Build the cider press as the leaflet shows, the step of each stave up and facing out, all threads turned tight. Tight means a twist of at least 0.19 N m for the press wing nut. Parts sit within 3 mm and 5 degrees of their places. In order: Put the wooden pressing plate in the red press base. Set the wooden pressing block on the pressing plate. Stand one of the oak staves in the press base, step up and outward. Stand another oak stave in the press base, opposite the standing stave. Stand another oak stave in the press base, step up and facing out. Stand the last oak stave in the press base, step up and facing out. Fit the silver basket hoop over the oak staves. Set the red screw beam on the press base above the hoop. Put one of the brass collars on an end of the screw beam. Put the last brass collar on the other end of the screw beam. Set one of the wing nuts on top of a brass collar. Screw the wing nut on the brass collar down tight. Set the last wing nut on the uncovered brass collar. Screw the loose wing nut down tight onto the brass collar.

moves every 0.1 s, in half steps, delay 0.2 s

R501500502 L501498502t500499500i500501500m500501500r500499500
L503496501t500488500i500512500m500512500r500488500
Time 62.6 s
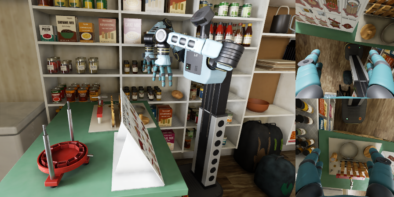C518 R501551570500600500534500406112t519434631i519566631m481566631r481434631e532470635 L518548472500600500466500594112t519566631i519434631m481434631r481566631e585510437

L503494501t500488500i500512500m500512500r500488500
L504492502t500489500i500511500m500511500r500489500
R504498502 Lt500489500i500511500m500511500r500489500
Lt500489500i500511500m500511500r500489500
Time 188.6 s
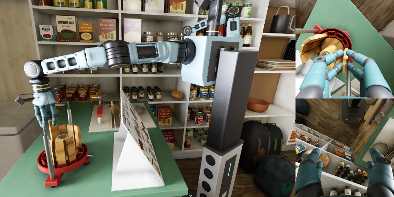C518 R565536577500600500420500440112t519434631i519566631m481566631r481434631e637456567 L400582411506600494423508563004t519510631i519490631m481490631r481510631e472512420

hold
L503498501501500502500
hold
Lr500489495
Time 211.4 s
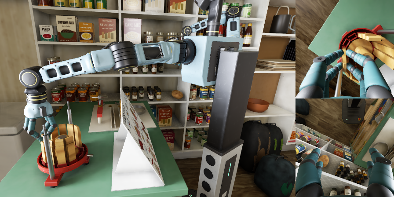C518 R565536577500600500420500440112t519434631i519566631m481566631r481434631e637457567 L403586394495600499563503577004t519510631i519490631m481490631r481510631e479513410

L504504499
L504510499m500512495
L503516501
L503516501
L503512501r500489496
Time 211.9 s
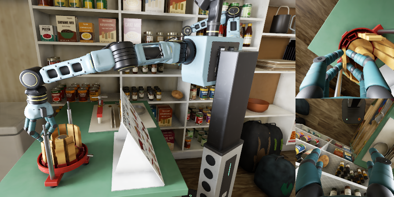C518 R565536577500600500420500440112t519434631i519566631m481566631r481434631e637457567 L403587394495600499563503577004t519510631i519490631m481490631r481510631e479513410

hold
hold
hold
hold
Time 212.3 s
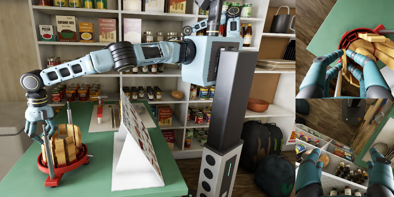C518 R565536577500600500420500440112t519434631i519566631m481566631r481434631e637456567 L403589394495600499563504577004t519510631i519490631m481490631r481510631e478514411

hold
hold
hold
hold
hold
hold
Lr500489495
hold
hold
hold
hold
hold
hold
hold
hold
hold
hold
hold
hold
hold
hold
hold
hold
Lm500512495
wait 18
Lm500513496
hold
hold
Lm500513495
hold
Lt500508500i500492500m500504495r500496496
Lm500503495r500498496
Li500494500m500501496r500499497
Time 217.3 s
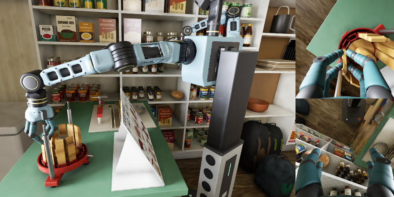C518 R565536577500600500420500440112t519434631i519566631m481566631r481434631e637456567 L403589394495600499563504577004t519510631i519490631m481490632r481511631e478514411

Lm500500497r500500498
Lm500499498r500501499
Lm500499500r500501500
L506490501m500498501r500502501
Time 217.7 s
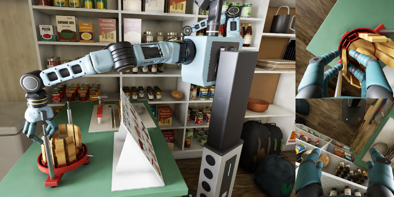C518 R565536577500600500420500440112t519434631i519566631m481566631r481434631e637457567 L403589394495600499563503577019t519518631i519483631m481489628r481512629e478514411

L504476499m500496502r500504502
L507456503499502498500m500495503e513502487
L513432508499506498500r500504502
L527418518498508497500
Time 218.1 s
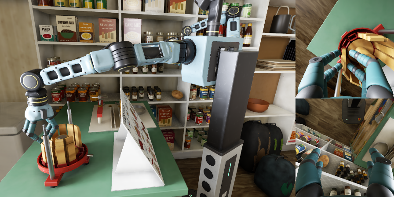C518 R565536577500600500420500440112t519434631i519566631m481566631r481434631e637457567 L403587394495600499563503577019t519518631i519483631m481486629r481515630e479514410

L548422535498512497500
L571434551497514495500
L591450569497514495500e573500443
L600460579495516493500
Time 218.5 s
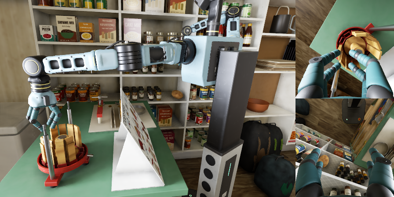C518 R565536577500600500420500440112t519434631i519566631m481566631r481434631e637456567 L408575398497600499567503574019t519518631i519483631m481483631r481517631e485513404

L602466590495516493500
L600470597495516493500
L593470604497516492500e532496483
L586470608497518492500e514498493
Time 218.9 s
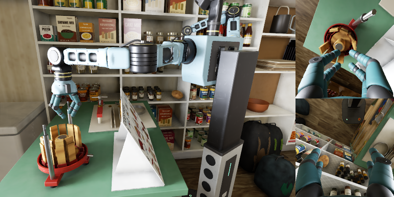C518 R565536577500600500420500440112t519434631i519566631m481566631r481434631e637456567 L423569411499600495574504567019t519518631i519483631m481483631r481518631e497512395

L578470614497518492500e498502501
L571472619497518492500e481496508
L566472622495516493500e468496517
L566472625495516493500e453498527
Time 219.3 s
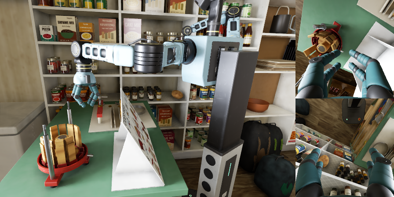C518 R565536577500600500420500440112t519434631i519566631m481566631r481434631e637456567 L437564429501600493580504560019t519518631i519483631m481483631r481518631e501512393

L563470624495518493500e443500534
L563472624495518493500
L563472624495518493500
L564472623495516493500
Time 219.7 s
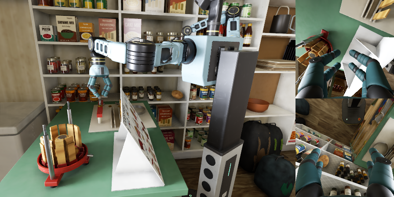C518 R565536577500600500420500440112t519434631i519566631m481566631r481434631e637456567 L446559449503599489586503552019t519518631i519483631m481483631r481518631e495511396

L564470623495516493500
L563476621495516493500
L560488616495516493500
L553512602497516495500
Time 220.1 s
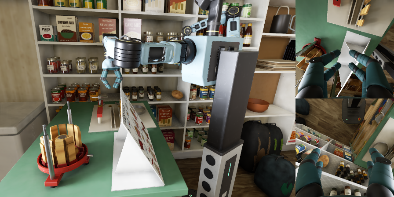C518 R565536577500600500420500440112t519434631i519566631m481566631r481434631e637456567 L456554470505599485590502543019t519518631i519483631m481483631r481518631e483510406

L541546578497514495500
L530578552495514496500
L519606528495514496500
L512624511495516496500
